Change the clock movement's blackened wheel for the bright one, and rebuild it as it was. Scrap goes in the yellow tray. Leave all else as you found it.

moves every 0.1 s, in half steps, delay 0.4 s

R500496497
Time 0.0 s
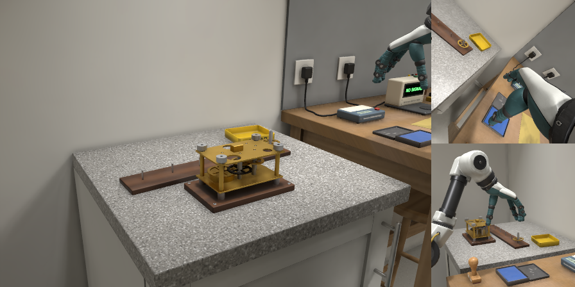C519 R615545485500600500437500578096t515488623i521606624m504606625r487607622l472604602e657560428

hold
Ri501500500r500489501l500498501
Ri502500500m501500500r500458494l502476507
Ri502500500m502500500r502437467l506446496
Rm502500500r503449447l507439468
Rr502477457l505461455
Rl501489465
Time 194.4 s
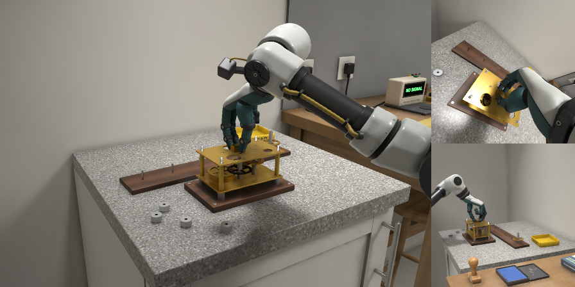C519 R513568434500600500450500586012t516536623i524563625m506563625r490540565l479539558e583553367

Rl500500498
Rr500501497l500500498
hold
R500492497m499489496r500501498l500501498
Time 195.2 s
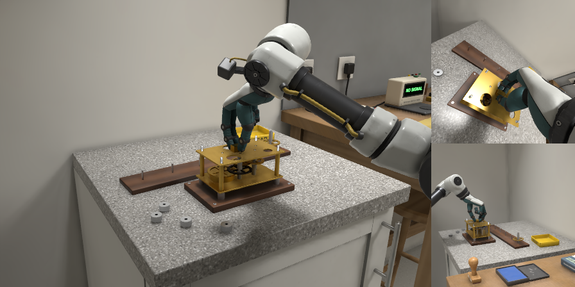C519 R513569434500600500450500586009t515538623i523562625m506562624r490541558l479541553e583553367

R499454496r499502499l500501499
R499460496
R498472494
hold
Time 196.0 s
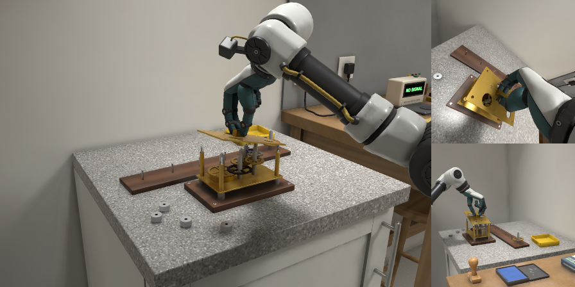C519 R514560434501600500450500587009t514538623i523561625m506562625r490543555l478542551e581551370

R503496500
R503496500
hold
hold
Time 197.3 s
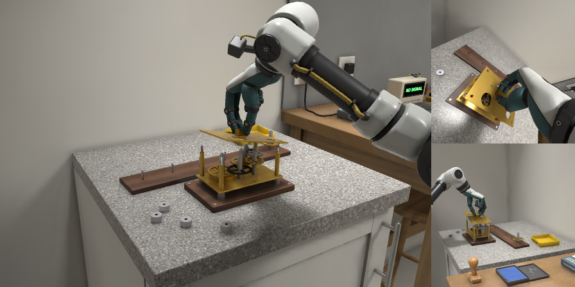C519 R517560435501600500439500579009t515538623i523561625m506561625r490543555l478542551e591549377

R541492512501458502500
R540494513500458503500t503519492i499489496m500489494
R540494513498460501500
R540494513500460500500
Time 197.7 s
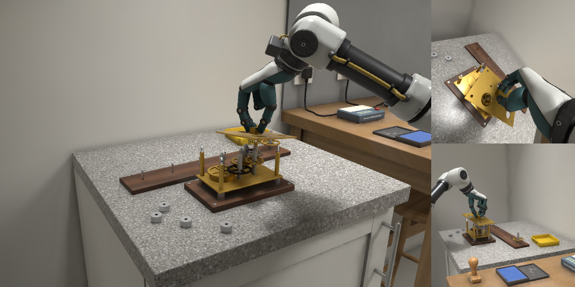C519 R524560439501600500420501560009t515538623i523561625m506561625r490543555l478542551e610540389

R540494513500458500500
R540494513500458500500
R538494514498460501500
R538494514500460500500
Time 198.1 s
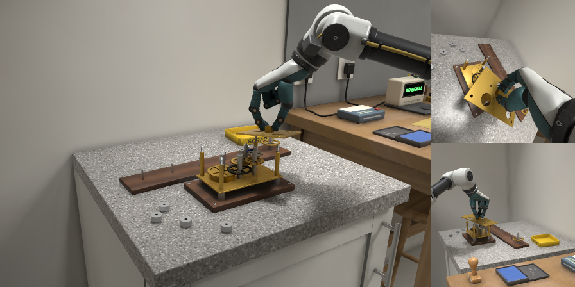C519 R532560441500600500407500536009t515538623i524561625m506561625r490543555l478542551e627523399

R538494514500460500500
R541494515500458500500
R541494515500458500500
R540492513500458500500
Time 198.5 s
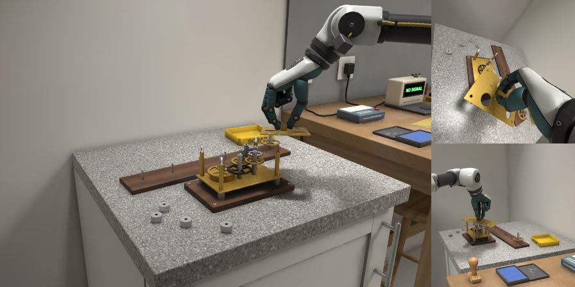C519 R540560445500600500400500509009t515537623i524561625m506561624r490543555l478542551e634505405

R538494511500458500500
R538498511500458500500
R538512511500460500500
R536528511500462500500
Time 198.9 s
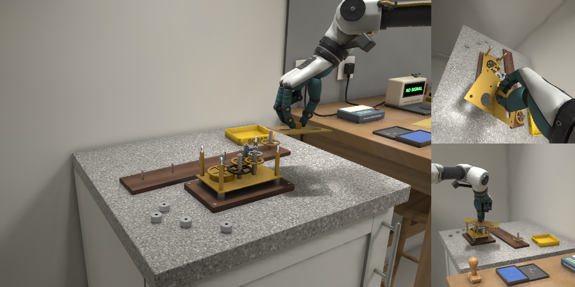C519 R547560448500600500402500482009t515537623i524561625m506561624r490543555l478542551e633500407

R524550505499474498500
R510566500
R502574496
R499572496
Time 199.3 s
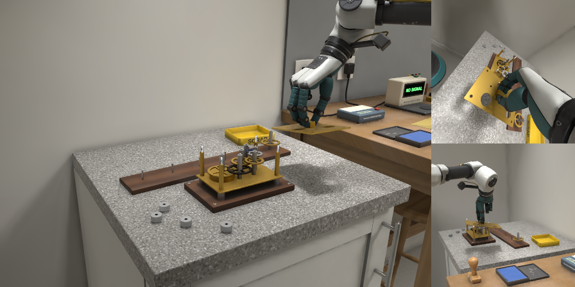C519 R554562451500600500410500457009t515537623i524561625m506561624r490543555l478542551e629507406

R499566496
R499558496
R500540497
R500528497
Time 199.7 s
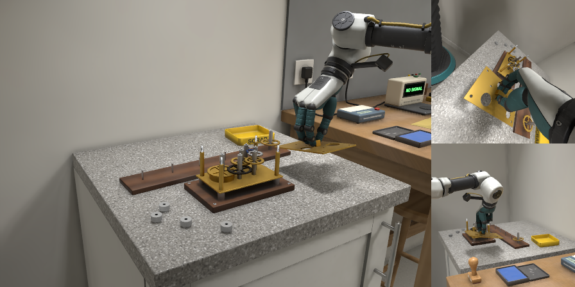C519 R557575452500600499414500449009t515537623i524561625m506561624r490543555l478542551e622518403

R500518497
R500518497t502515494i499493498m499492497
R500512497t501505498i500498499m500498499
Rt500499500i500501500m500501500
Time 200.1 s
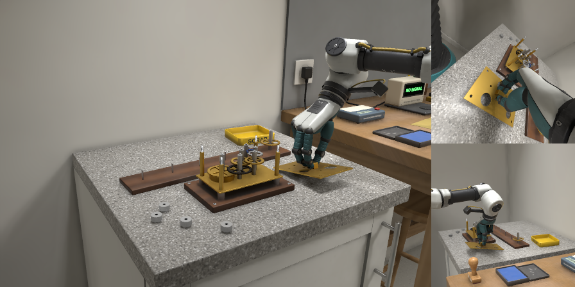C519 R557586452500600499414500449009t515537623i524561625m506561624r490543555l478542551e618524401

R502500499t500497500i500503500m500504500
R500500497500500500500t500496500i500505500m500505500
Rt500492501i500506500m500506501r500498504l500498503
Ri500503500m500503501l501497505
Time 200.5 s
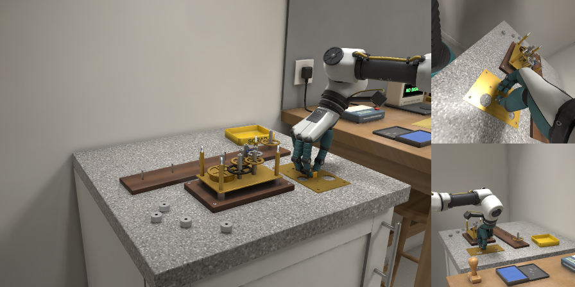C519 R556590452500600500414500449011t516536623i524562625m506561624r490543555l478542551e616526400

Rt499494501r500498507l500499503
Rt499495500r500499503l501499505
Rt499496500r500500502
R499496496r500500502l501499504
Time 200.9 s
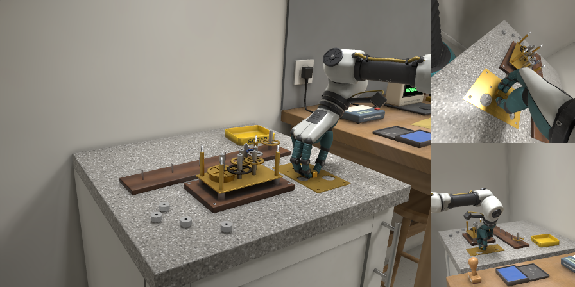C519 R556590452500600500414500449022t516531624i524567625m506567625r490542557l478541552e616526400

R499496496
Rr500500502
Rr500500502
Rt501500500
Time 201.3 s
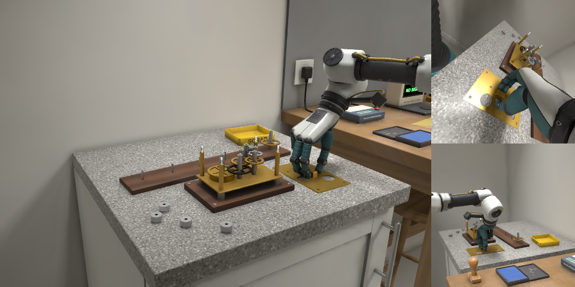C519 R557590452500600500414500449027t515526624i524567625m506567625r490541562l479539558e616526400

Rt501501500
R500482497
R500458497
R499428498
R498406497
R489398496500514500500
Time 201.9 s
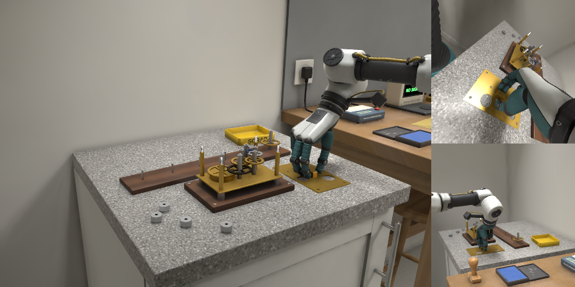C519 R556590451500600500414500449027t515525624i524567625m506567625r490541565l479539559e617525400

R472402493500536503500
R453424490498556504500t500504500i500496500m500496500
R443454487498566504500
R439476488499572506500i500496500m500496500
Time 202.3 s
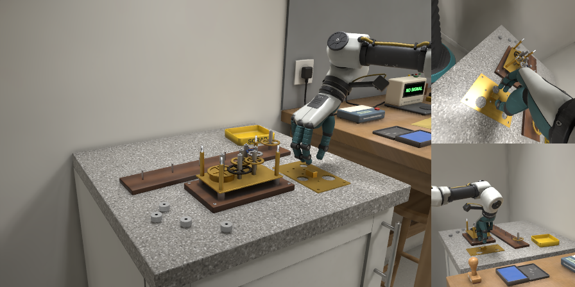C519 R556577452500600500414500450027t515526624i524567625m506567625r490541565l479539559e624516404

R437488489499572506500t500503500i500497500m500497500
R436494488502572506500t500504499m500498499
R436498488502572506500t500502500m500499500
R436498488502572506500t500506498i499497499m500497499
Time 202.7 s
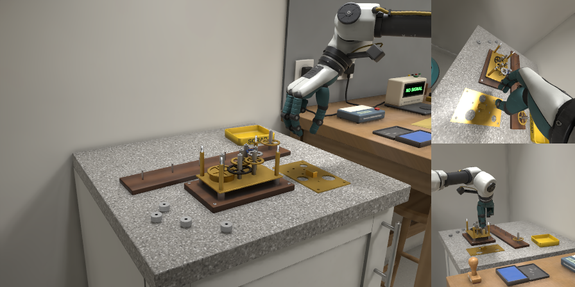C519 R548564450499600500401499483020t515529624i524564625m506564625r490541565l479539559e633505405

R433498490504576505500t500501500i499499500m500499500
R433498490504578505500t501510497i499495498m500495498r500500499l500500498
R432498488504576502500t502517494i499491497m499492496r500500497l501500497
R436498488504572502500t500499500i501500500m500500501r500500501l501500500
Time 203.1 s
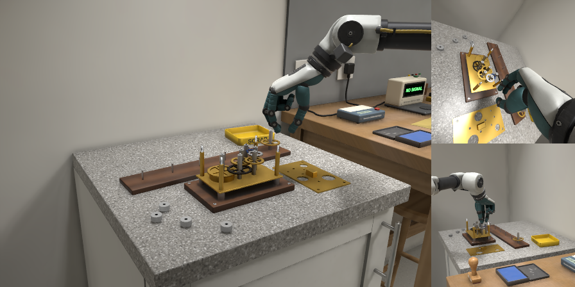C519 R536563448495600502405495530015t515532624i524561625m506561625r490541565l479539559e629521399

R449498488503556500500t499490504i501506503m500505503l500500502
R474500492502532499500i501506502r500500502l500500502
Rt499494502
hold
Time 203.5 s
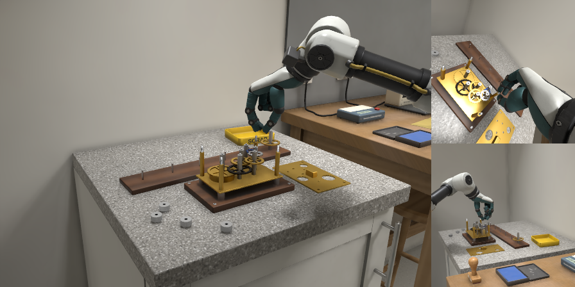C519 R524563447494600506430491571000t517544620i523555623m506555622r490541563l479539557e604545383

hold
R500512497t500501500i500499500
R496526498500500500500
R496536498
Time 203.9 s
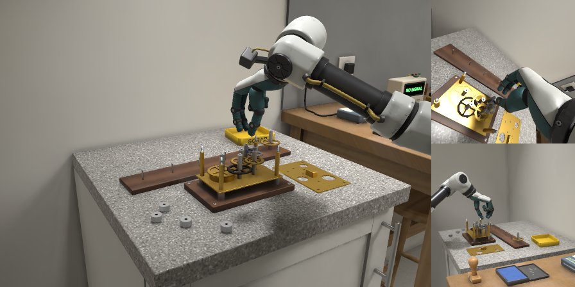C519 R519563446495600508446490583014t515532624i524561625m506561625r490541566l479539559e595549378

R499532498
R502528499
R502522499t500505500i500496500m500495500
R502514496
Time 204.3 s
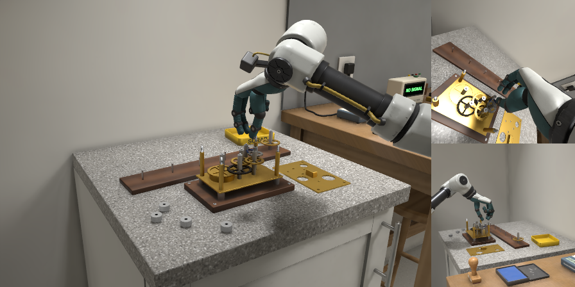C519 R519567446495600508445491583013t515533624i524560625m506561625r490541566l479539559e595550377

Rt499497500i500495500m500494499
R502502496t499496500i500495500m500494500
Ri499500500
Rt499497501i499499500m500501500
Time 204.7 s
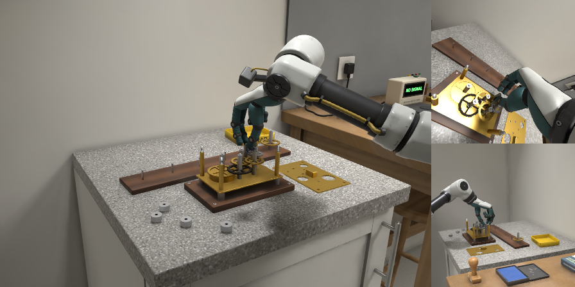C519 R519572446495600508445490583007t516537624i524559625m506559626r490541566l479539559e595551375

Rt500502500i499498499m500500499r500500499l500500499
Rt500503499i499496498m500500498r500500497l500500497
Ri500496499m500498499l501500497
Rr500500497
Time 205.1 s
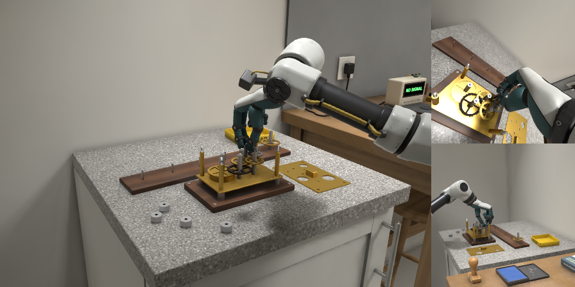C519 R519572446495600508445490583002t516538623i524556626m506553626r490541566l479539559e595551375

Rr500500497l501501498
Rl500500498
R500490497r500500497l500500498
R500474497
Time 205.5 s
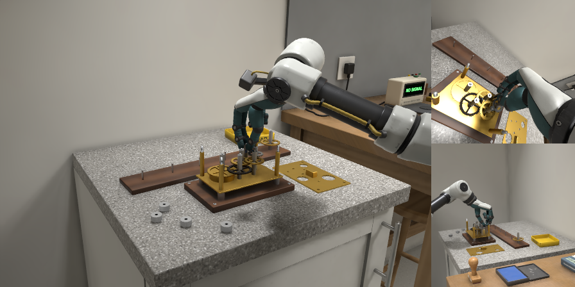C519 R519572446495600508445490583001t516539623i524556626m506553625r490541563l479539557e595551375

R500458497
R500448497r500501499l500501499
R500442497t500502500i499497499m500501500
R500436497r500501500l500501500
